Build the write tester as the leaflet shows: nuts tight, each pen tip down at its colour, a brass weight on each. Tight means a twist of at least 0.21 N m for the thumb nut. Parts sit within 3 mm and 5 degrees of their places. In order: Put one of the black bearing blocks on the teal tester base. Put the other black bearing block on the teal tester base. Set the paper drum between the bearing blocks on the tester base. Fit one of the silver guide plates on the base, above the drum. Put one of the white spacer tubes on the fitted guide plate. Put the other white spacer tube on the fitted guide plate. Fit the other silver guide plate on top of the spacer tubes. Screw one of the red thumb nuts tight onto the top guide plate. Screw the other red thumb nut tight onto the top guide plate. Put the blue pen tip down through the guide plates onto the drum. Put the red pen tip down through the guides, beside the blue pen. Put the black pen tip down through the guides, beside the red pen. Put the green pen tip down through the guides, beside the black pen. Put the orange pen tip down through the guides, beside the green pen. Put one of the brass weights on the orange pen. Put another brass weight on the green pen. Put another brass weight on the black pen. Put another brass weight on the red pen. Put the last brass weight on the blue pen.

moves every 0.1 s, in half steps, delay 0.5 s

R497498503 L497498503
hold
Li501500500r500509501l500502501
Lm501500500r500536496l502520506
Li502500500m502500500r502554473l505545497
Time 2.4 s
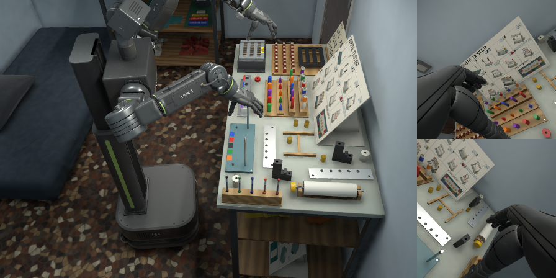C546 R509709487500600500600500505081t513490603i518589604m503590605r489590602l476588586e421676447 L530692573500600500400500495081t513510603i518411604m503410605r489410602l476412586e450656623

R498498501 Lr502544457l506552473
Lr502521462l504533460
hold
Ll500500488
Lr500500498
R497494503 L499494502r500499496l500500498
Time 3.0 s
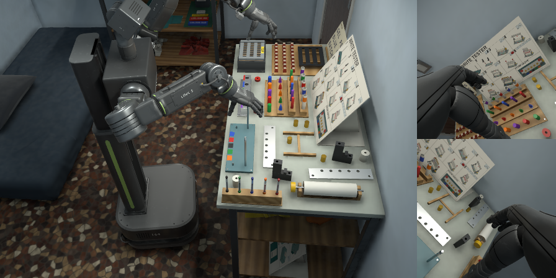C546 R509709487500600500600500505081t513490603i518589604m503590605r489590602l476588586e421676448 L530692573500600500400500495081t513510603i519411604m504410605r489446597l478434591e450656623

R497480503e502480501 L499480502r500500498e503484497
R497460503e502462501 L496462501r500500498e501466498
R499442502e502446501 L496444501r500500499e501452498
R497434503e503442503 L496436501e503446497
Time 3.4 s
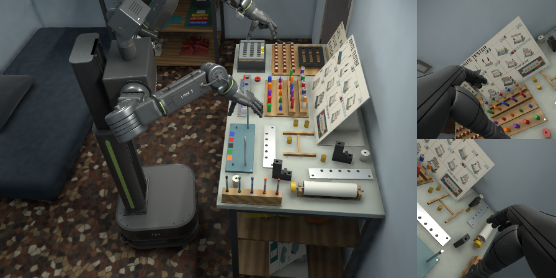C546 R509709487500600500600500505081t513490603i518589604m503590605r489590602l476588586e421676447 L530691573500600500400500495081t513511603i520411604m505410605r491467559l482467552e450656623

R497434503e503440503 L497434503e503446497
R499440502e502442501 L499442502e501446498
R498454501e501448498 L499456502e502446501
hold
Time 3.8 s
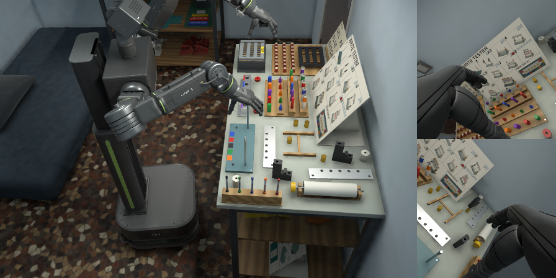C546 R509706487500600500600500505081t513490603i518589604m503590605r489590602l476588586e421674448 L530689573500600500400500495081t513511603i520411604m505410605r492467556l482467551e450654623

L497488503
hold
hold
hold
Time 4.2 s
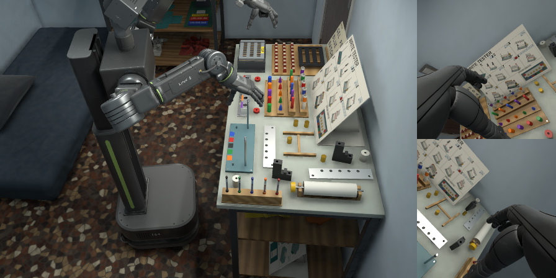C546 R509696487500600500600500505081t513490603i518589604m503590605r489590602l476588586e421664448 L530679573500600500400500495081t513511603i520411604m505410605r492467556l482467550e450645623

L496498501498500499500
L496500495492498500500
L498504486482492501500
L498506471468486505500e506504500
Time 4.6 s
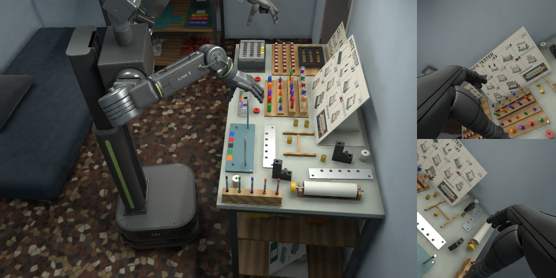C546 R509693487500600500600500505081t513490603i518589604m503590605r489590602l476588586e421660447 L530676573500600500400500495081t513511603i520411604m505410605r492467556l482467550e450640623

L499508459452480507500e507504502
L499506444435472512500e507506504
L498502434420462518500e511510509
L500494425405454524500e511512511
L503484422393444534500e514514513
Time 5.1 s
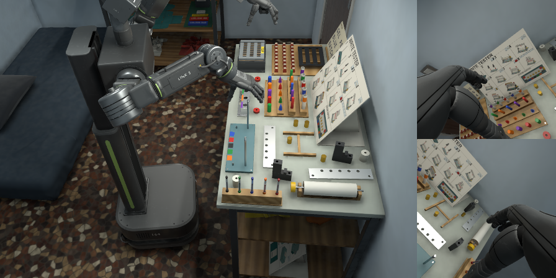C546 R509693487500600500600500505081t513490603i518589604m503590605r489590602l476588586e421660447 L530676572500600496400499494081t513511603i520411604m505410605r492467556l482467550e451640624

L510472425379436544500e514516515
L516460431369426557500e515516517
L526452445360418570500e516518519
L538444465353412583500
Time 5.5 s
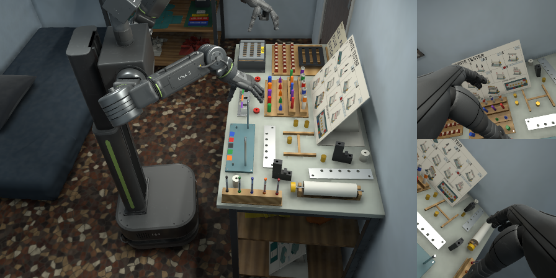C546 R509693487500600500600500505081t513490603i518589604m503590605r489590602l476588586e421660447 L530677562497593464402489481081t513511603i520411604m505410605r492467556l482467550e452641624

L551444490344408597500
L563450516337406610500
L573466544331406618500
L579486569327406625500
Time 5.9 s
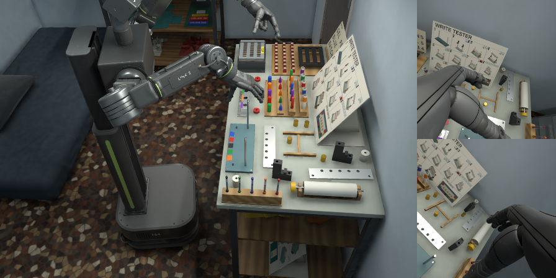C546 R509693487500600500600500505081t513490603i518589604m503590605r489590602l476588586e421660447 L532672548501553415419451468081t513511603i520411604m505411605r492467556l482467550e454643626

L579514588324406628500
L573540604321406627500e518524520
L560566612320406623500e516526520
L546586614321404616500e516526520
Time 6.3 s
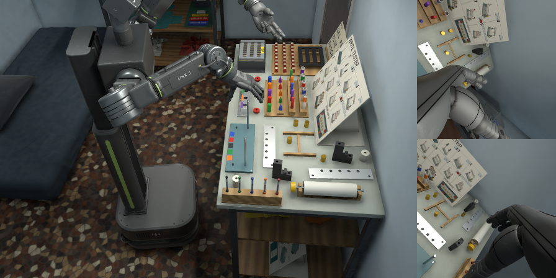C546 R509693487500600500600500505081t513490603i518589604m503590605r489590602l476588586e421660447 L541661543541482411469405504081t513511603i520411604m505411605r492467556l482467550e456646629

L530604614322402608500e516526519
L514616608330398597500e513522517
L497622602339394586500e513522515
L483622594353390574500e513522515
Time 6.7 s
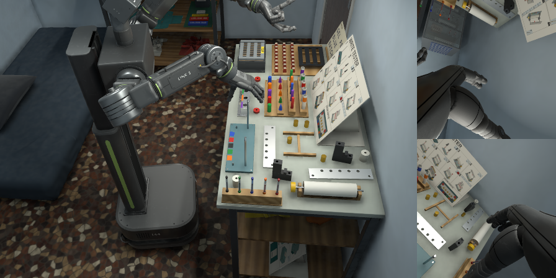C546 R509693487500600500600500505081t513490603i518589604m503590605r489590602l476588586e421660447 L556661557594476478505444583081t513511603i520411604m505411605r492467556l482467550e459650633

L468618586369388566500e512520513
L457612576385390557500e510518512
L450604568401394548500e509518510
L448592558418400540500e508516508
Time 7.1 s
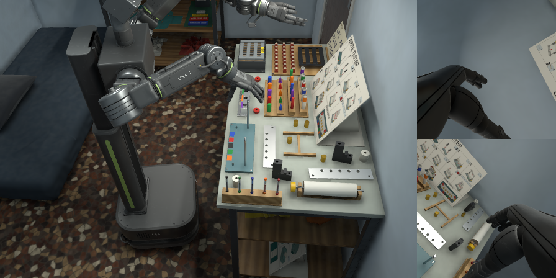C546 R509693487500600500600500505081t513490603i518589604m503590605r489590602l476588586e421660447 L563679577587544523461531587081t513511603i520411604m505411605r492467556l482467550e461654637

L447580550433408535500e508516506
L450566543448418529500e507514504
L453554534459430524500e505512503
L460540528472446518500
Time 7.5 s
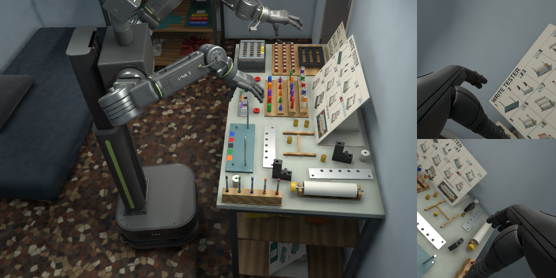C546 R509693487500600500600500505081t513490603i518589604m503590605r489590602l476588586e421660447 L558700591546588511411545510081t513511603i520411604m505411605r492467556l482467550e462657640

L470528519481460514500
L480516512490476509500
hold
L495502504
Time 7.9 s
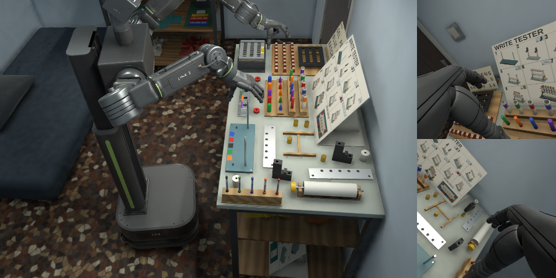C546 R509693487500600500600500505081t513490603i518589604m503590605r489590602l476588586e421660447 L550715599526596489417516447081t513511603i520411604m505411605r492467556l482467550e463659642

hold
hold
hold
hold
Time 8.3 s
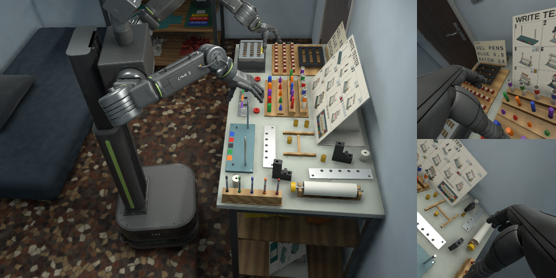C546 R509693487500600500600500505081t513490603i518589604m503590605r489590602l476588586e421660447 L544721603521596482433501426081t513511603i520411604m505410605r492467556l482467550e464661642

L497498503
L495496504
hold
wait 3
B503497496
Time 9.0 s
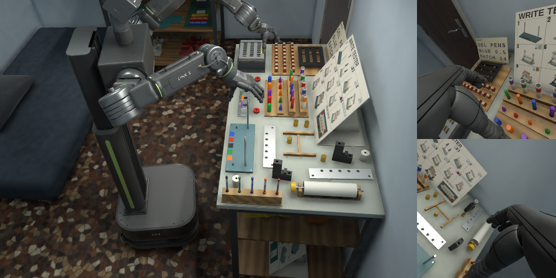C546 R509693487500600500600500505081t513490603i518589604m503590605r489590602l476588586e421660447 L544721603520596482434500425081t513511603i520411604m505410605r492467556l482467550e464661642

B508489487
B515478475
B522467465
B528459456
B532453448
